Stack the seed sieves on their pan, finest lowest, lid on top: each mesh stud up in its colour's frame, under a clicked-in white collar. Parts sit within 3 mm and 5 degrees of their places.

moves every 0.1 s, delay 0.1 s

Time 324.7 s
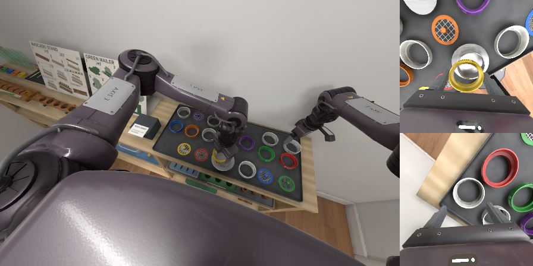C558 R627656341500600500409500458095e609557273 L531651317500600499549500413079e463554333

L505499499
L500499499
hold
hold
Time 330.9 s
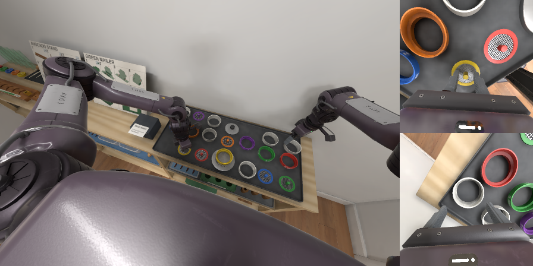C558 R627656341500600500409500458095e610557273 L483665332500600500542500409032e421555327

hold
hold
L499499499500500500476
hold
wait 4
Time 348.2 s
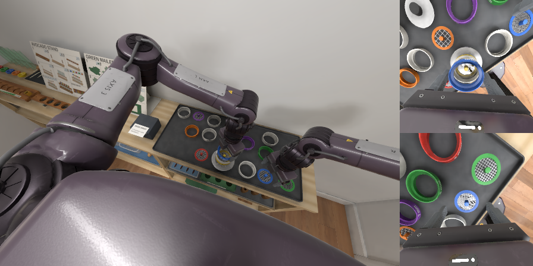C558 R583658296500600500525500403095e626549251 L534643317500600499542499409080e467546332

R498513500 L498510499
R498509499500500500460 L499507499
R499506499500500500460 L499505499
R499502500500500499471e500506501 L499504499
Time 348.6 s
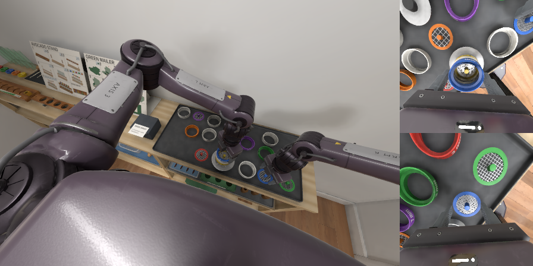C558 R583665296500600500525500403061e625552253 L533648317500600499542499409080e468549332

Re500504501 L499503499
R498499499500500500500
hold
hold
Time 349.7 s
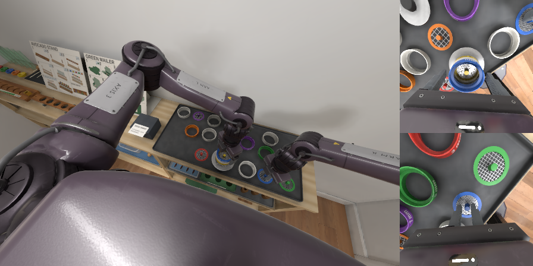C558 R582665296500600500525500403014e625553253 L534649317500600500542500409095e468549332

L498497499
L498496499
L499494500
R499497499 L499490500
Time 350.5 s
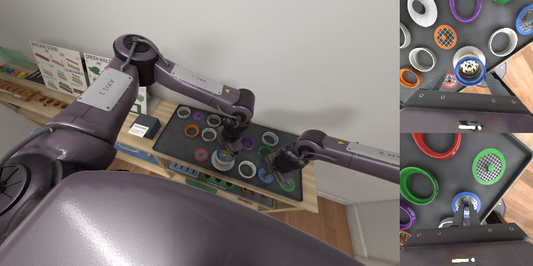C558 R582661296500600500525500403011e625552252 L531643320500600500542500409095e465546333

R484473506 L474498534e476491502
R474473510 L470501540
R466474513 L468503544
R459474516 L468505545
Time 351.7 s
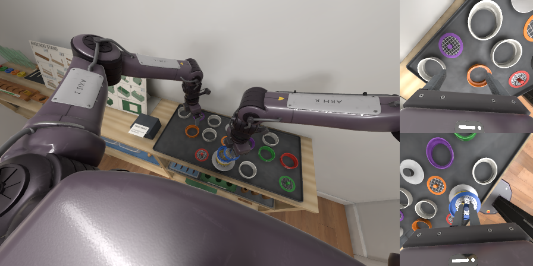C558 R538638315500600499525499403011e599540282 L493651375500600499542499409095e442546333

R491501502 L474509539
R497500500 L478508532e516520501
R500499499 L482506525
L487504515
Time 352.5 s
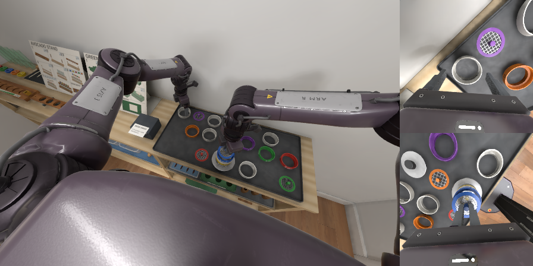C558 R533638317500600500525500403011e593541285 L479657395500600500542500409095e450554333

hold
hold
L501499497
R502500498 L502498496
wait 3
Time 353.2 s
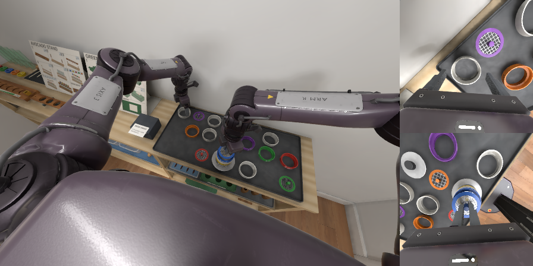C558 R534639317500600500525500403011e594541285 L479657395500600500542500409095e449554333

R501505498 L500507498
R501511497 L500515497
R501512497 L500516497
R501510498 L500512498
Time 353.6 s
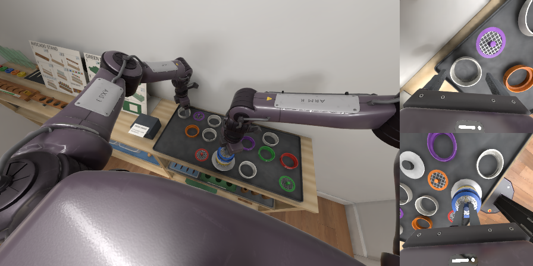C558 R534641316500600500525500403011e594542285 L479660395500600500542500409095e451556333

R501507499 L500508497
R500505499 L500504497
R500504498 L500502498
R501503498 L500500498
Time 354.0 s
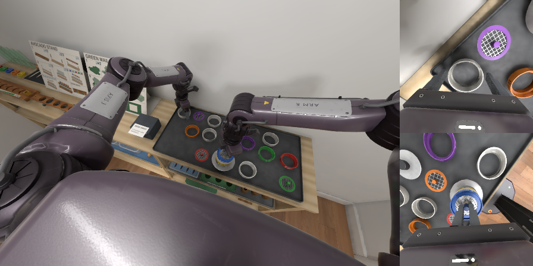C558 R534645316500600500525500403011e593545285 L479665395500600500542500409095e452559333

R501502498
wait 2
R501501498500500500540 L500499498500500500476
R501500498500500500540
R501500498500500500540
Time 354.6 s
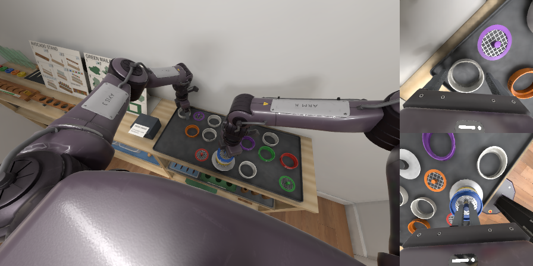C558 R534645316500600500525500403011e593545285 L479665395500600500542500409095e452560333

R501499499500500500540
R501498499501500500540
R500497498501500500540
R500496498500500500540
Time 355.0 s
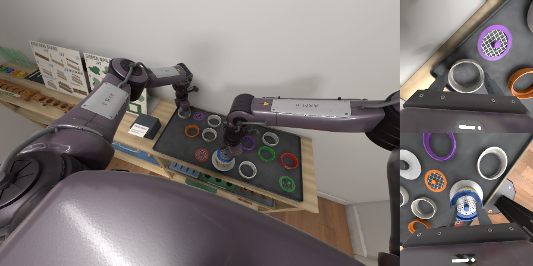C558 R534645316500600500525500403051e593545285 L479665395500600500542500409080e452560333

R501495499500500500540 L500498497
R503491499500500500529 L500496498
R507488499 L501492498
R516490498500501500500e510490493 L501485496
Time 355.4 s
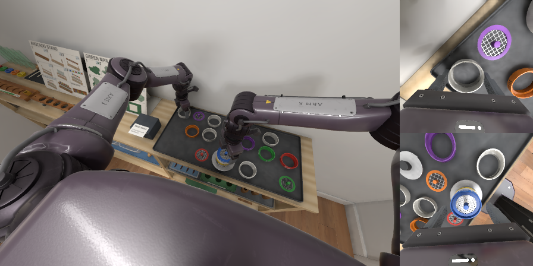C558 R535642316500600500525500403094e594544285 L479664395500600500542500409080e452559333

R525494498e517492489 L503478494
R534498498500502500500 L507473489
R542503497500503500500 L512473481
R548507497500503500500 L517476472
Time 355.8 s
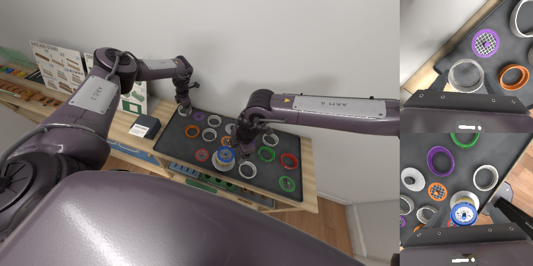C558 R547641316500600500522500403094e602541280 L482655392500600500542500409080e448554333

R552509498500503500500 L523479465
R554511498500503500500e524502476 L527482459
R555512497500504500500e521500476 L530484456
R554512498501504500500 L531486455e502493500
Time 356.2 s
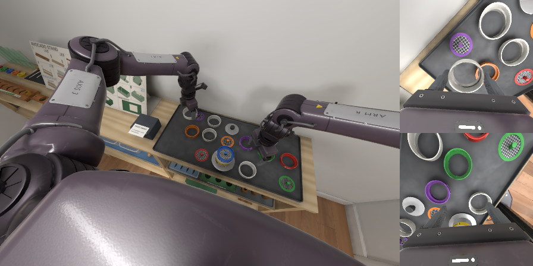C558 R569645315500600500518500402094e613542269 L492647376500600500542500409080e440547333

R554512498501503500500 L531487455e509493501
R554513498500503500500 L532488455e510494501
R553513498500503500500 L531489454
R550512498500503499500 L531490454
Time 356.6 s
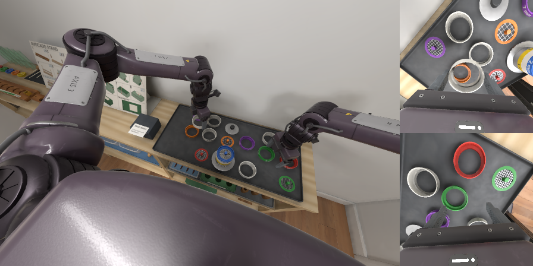C558 R593651315499600500513500401094e621542259 L506641357500600500542500409080e441543333

R546510498500503499500 L532490455e524493502
R539509498500503500500 L531493454e529489501
R531508498e504512494 L531495455e531494500
R519505499501501499500e503513496 L529498456e531500499
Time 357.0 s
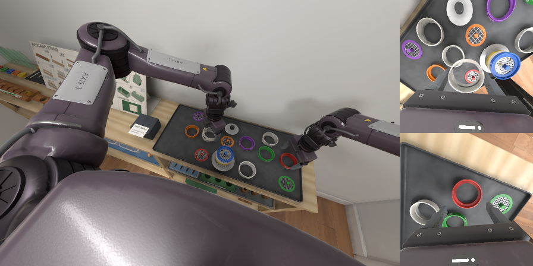C558 R612656315499600500509500400094e624545253 L520638337500600500542500409080e450541333

R509502499 L528499458e533495497
R502499500 L524500463e533493495
L519501470
L511501481
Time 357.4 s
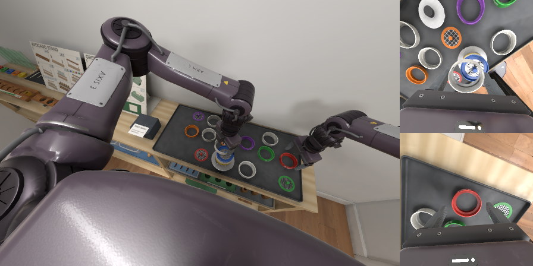C558 R616657315500600500508500400094e625548251 L531638321500600500542500409080e464539332

L505501491
L501500497
R499499499
hold
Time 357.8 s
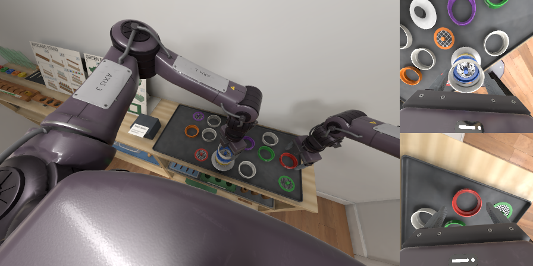C558 R616657315500600500508500400094e625548251 L534638317500600500542500409080e468539331

hold
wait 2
R498499500 L498499500
R497498500 L497500501
hold
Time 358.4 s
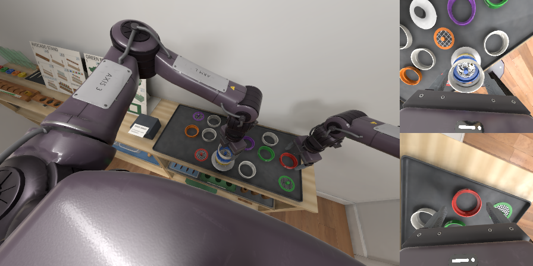C558 R616657315500600500508500400094e625548251 L534638317500600500542500409080e468539331

hold
hold
R498507499 L498504498
R498515499 L497510498
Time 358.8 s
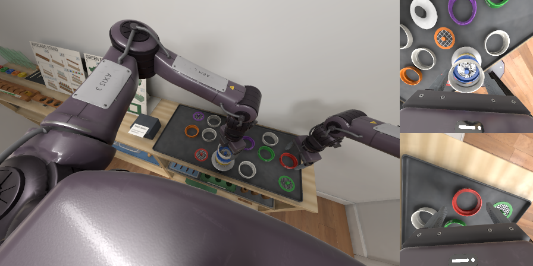C558 R616657315500600500508500400094e625548251 L534638317500600500542500409080e468540331

R499517500 L497512499
R499513500 L499510500
R499509499500500500500 L499509499
R499505498 L498509498
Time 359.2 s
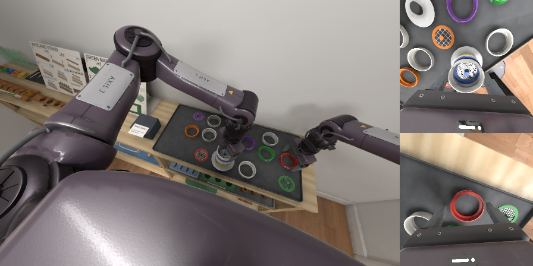C558 R616664315500600500508500400094e624551253 L533643317500600500542500409080e468542332

R499501499 L498509499
L498509499
R499500500 L498510499
hold
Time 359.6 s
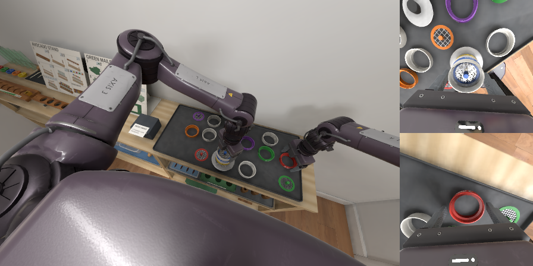C557 R616665315500600500508500400094e624552255 L534645318500600500542500409080e469544332

L498506499
L498502499
L499501499
hold
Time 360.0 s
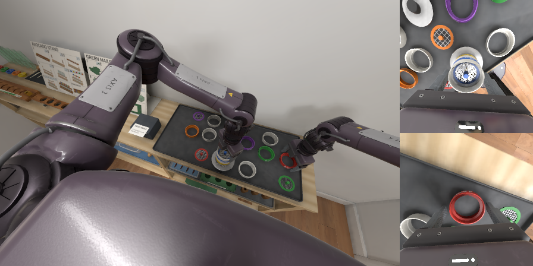C558 R616666315500600500508500400094e624553255 L534645317500600500542500409080e469544332

hold
hold
R499499499500500500477 L498500499500500500515
hold
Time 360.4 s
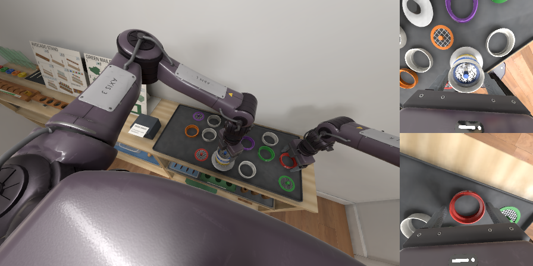C558 R616665315500600500508500400094e624552254 L534645317500600500542500409080e469544332

L498499499
hold
L499498499
L499497500
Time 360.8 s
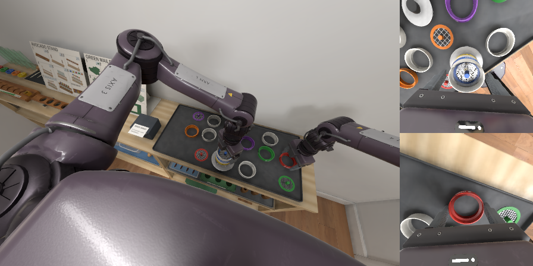C558 R616666315500600500508500400080e624552254 L533645317500600500542500409095e468544332

L499496500
R499498500 L499494499
R499496500 L498488499
R498493499 L494482501e496488499
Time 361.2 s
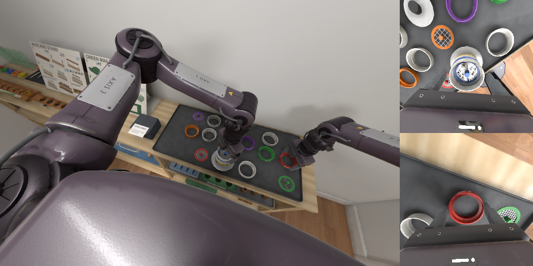C558 R616665315500600500508500400080e624552254 L533643317500600500542500409095e468543332

R497485499 L482483504e484486501
R494477499 L468487508
R486473500 L457495512
R478472500 L451503514
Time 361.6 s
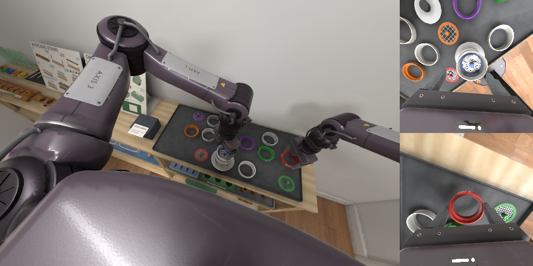C558 R615660315500600500508500400080e624550252 L526636319500600500542500409095e459538333

R468474500 L451515513
R459476501e494489511 L455526512e464510498
R453478501 L462532510e472514498
R449480500 L469532508e479514498
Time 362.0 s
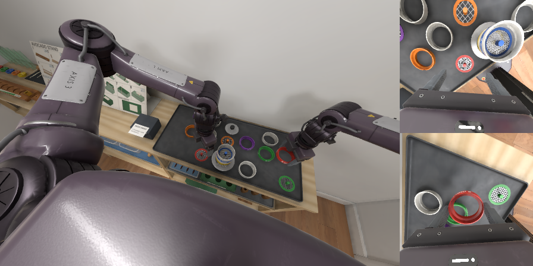C558 R602648315500600500508500400080e625545253 L506643325500600500542500409095e441540332

R447482500 L478526505
R446484500 L487516503
R446485501 L495507501
R446486500e478495528
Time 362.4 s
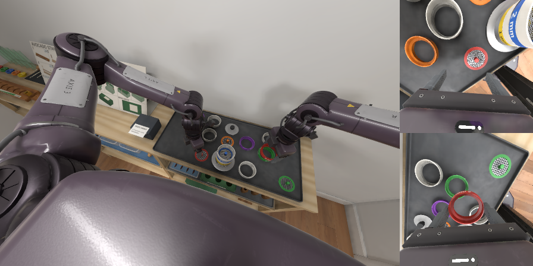C558 R579641316500600500508500400080e620542261 L497654328500600499542500409095e434545331

R445488500e471488531 L500499499
R445490501e469487530
R447493501e469496528
R450495500e467498526
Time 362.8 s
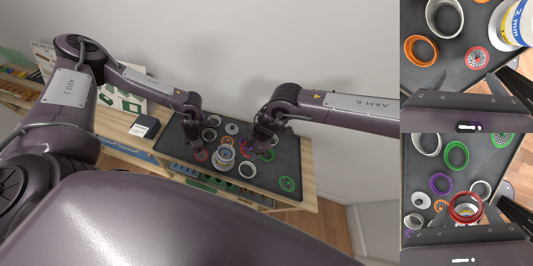C558 R555635316500600500508500400080e608537274 L496655328500600500542500409095e434546331

R457497500e467493522
R465498500e471492517
R478499499
R490499499
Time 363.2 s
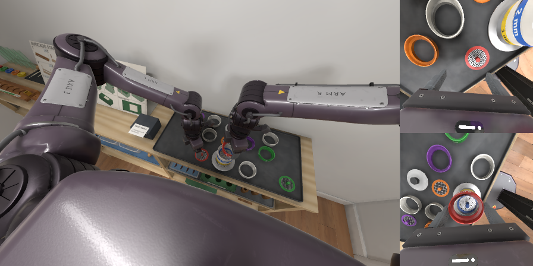C558 R536634317500600500508500400080e595535283 L496655328500600500542500409095e434545331

R497499499
hold
hold
hold
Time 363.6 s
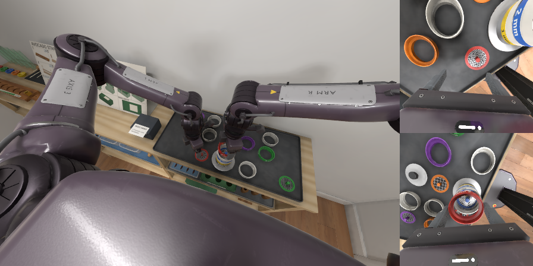C558 R533634317500600500508500400080e593535284 L496655328500600500542500409095e434546331

hold
hold
R502500498 L501499499
L502499498
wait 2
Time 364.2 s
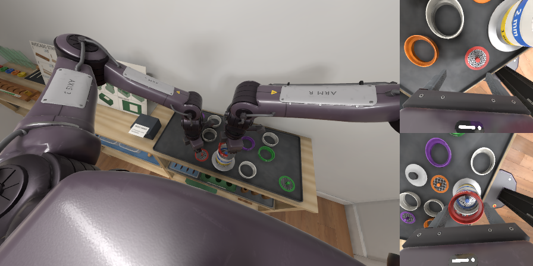C558 R534634317500600500508500400080e593535284 L497655328500600500542500409095e434546331

hold
R501505498 L500499499500500500460
R501510497 L500499499500500500460
R500511497 L501499499500500500460
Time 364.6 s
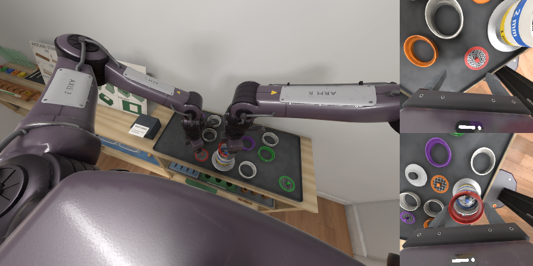C558 R534635317500600500508500400080e593536284 L497655328500600500542500409095e435546331

R500509498
R501507499
R501505499 L500500499500500500460
R500504498 L500500499500500500463
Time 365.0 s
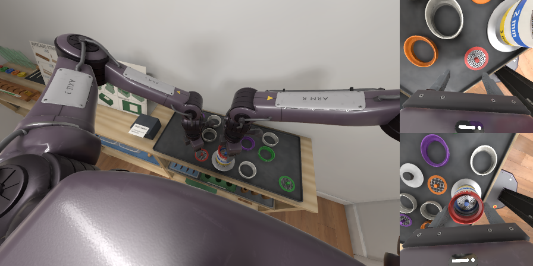C558 R534639316500600500508500400080e593538285 L497655328500600499542499409069e435546331

R500503498
L500499499
hold
hold
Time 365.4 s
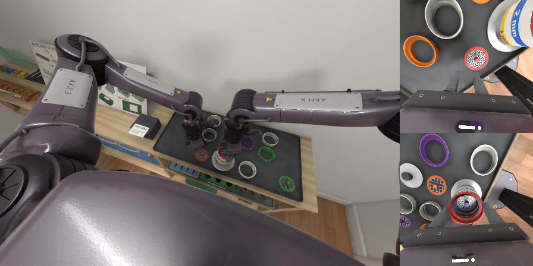C558 R534640316500600500508500400080e593539285 L497655328500600499542499409032e434546332

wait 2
R500501499500500500515
hold
R500500499
hold
R501498498
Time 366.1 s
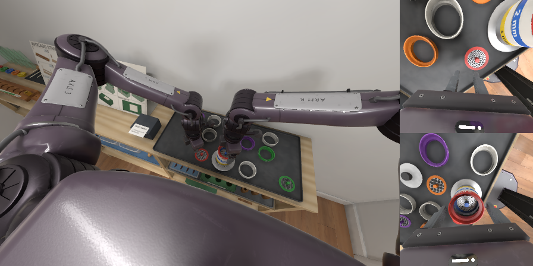C558 R534641316500600500508500400095e593539285 L497655328500600499542499409032e434546331

R501497498
R500495499
R500493499 L502500498
R502488498 L508503496
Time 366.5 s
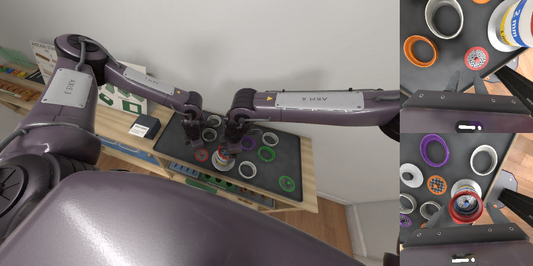C558 R534639316500600500508500400095e593539285 L497655328500600499542499409032e434546331

R506483496 L514507494
R518483491500499500500 L518511492
R530487485500498500500e525488481 L518514492
R539497481500497500500e530493476 L514517493
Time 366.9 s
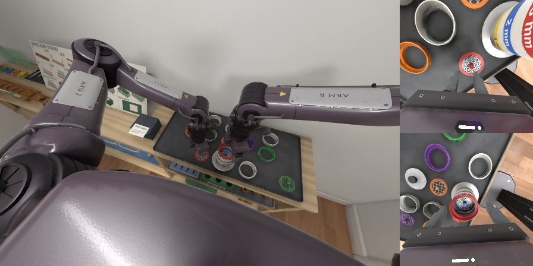C558 R539633314500600500509500400095e597535282 L503659325500600499542499409032e441548333

R543507480500496500500e531499474 L509517495
R540521481500497500500 L504512497
R536532482500498500500 L501507499
R529539485500498500500
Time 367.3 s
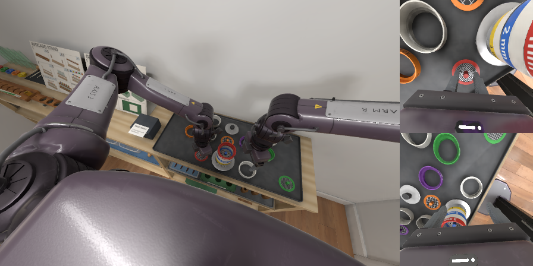C558 R556639306500600500514500401095e610534271 L506665324500600499542499409032e446553334

R524539488500498500500
R516530492
R509518495500499499500
R503508497
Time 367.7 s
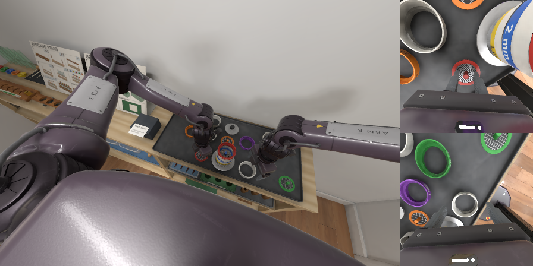C558 R566653302500600500516500401095e616543266 L506665324500600499542499409032e446553334

hold
hold
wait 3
R499499500
R498499500
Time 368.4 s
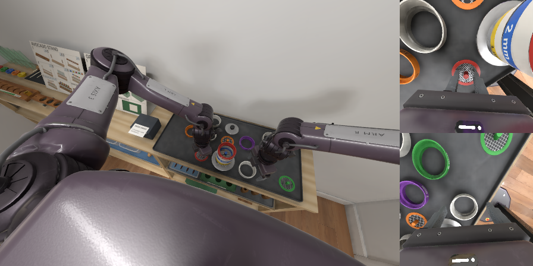C558 R566655301500600500516500401095e616544266 L506665324500600499542499409032e446553334

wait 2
R500499499
hold
L500500499501500500476
hold
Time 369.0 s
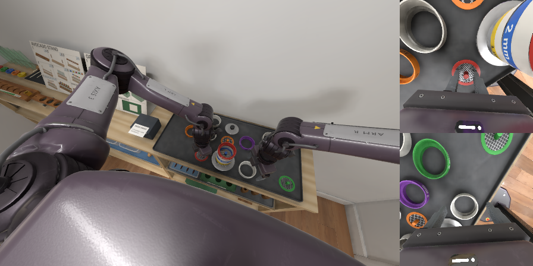C558 R566654302500600500516500401095e616544266 L506665324500600499542499409032e446553334

hold
hold
hold
hold
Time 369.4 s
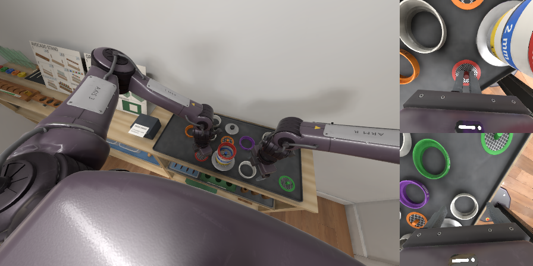C558 R566654302500600500516500401095e616544266 L506665324500600500542500409012e446554334

L499492500
L499480500500500500496e498486501
L500466499e496479500
L501455498e492474498
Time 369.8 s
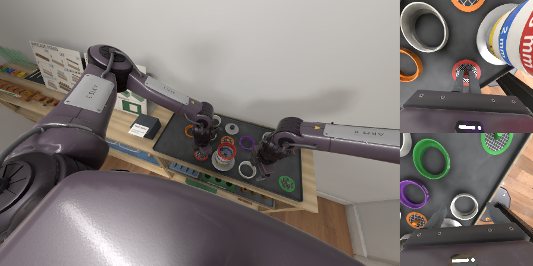C558 R566654302500600500516500401095e616544266 L506661324500600500542500409012e445551333

Re498501501 L502449498e493472497
L504446497e494473496
L513450496e504475497
L520462494e516479498
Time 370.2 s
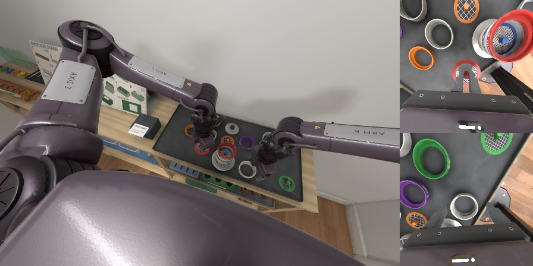C558 R566654302500600500516500401095e616543267 L508640324500600500542500409012e441539332

L530474492e529478498
L539487490e543484497
L543497488e545496498
L542502488e542506498
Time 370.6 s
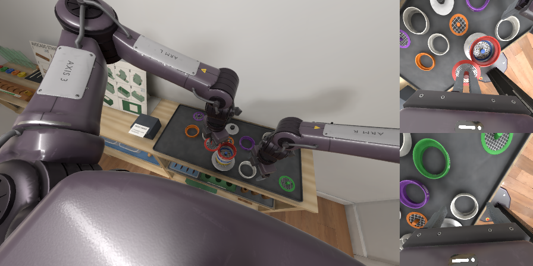C558 R566654302500600500516500401095e616543267 L520628321500600500542500409012e453530331

L532504490e533506497
L516503494
L505501497
L500500499
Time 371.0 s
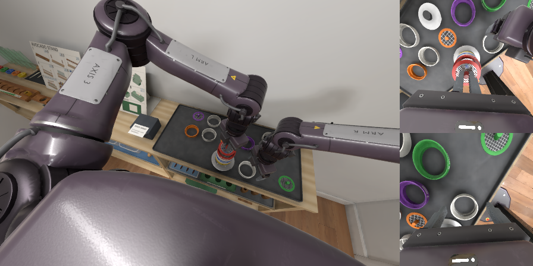C558 R566655302500600500516500401095e615543267 L534630317499600500542500409012e467531330

hold
hold
hold
hold
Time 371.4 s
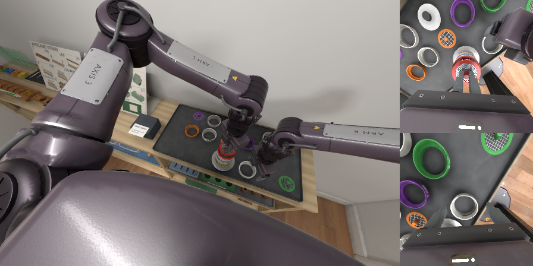C558 R566654302500600500516500401095e616543267 L534630317500600500542500409012e468531330

hold
L497499500
hold
hold
L499500499
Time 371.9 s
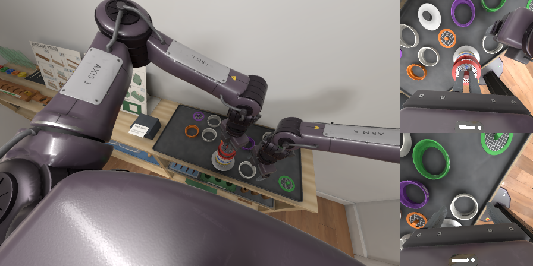C558 R566654302500600500516500401095e616543267 L534630317500600500542500409012e467531330

hold
L499501499
L499505499
L499511499
L499512499
